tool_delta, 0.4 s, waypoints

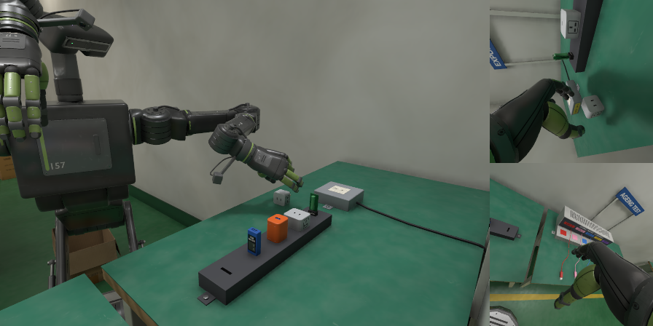R -323 73 448, 0 100 0, 44 0 -90, 96, tips 15 -12 123, 21 106 124, 4 106 125, -13 107 122, -28 104 102. L 116 293 786, 50 65 57, -75 1 66, 67, tips 15 -5 124, 24 -88 125, 6 -88 126, -10 -40 66, -21 -39 59. Base. Camera 358, 0 28 96, 100 -1 0

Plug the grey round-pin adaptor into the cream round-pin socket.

R500500500500500500500 L509500497499496500499t500499500i500500500m500500500r500500500l499500500 B501500500
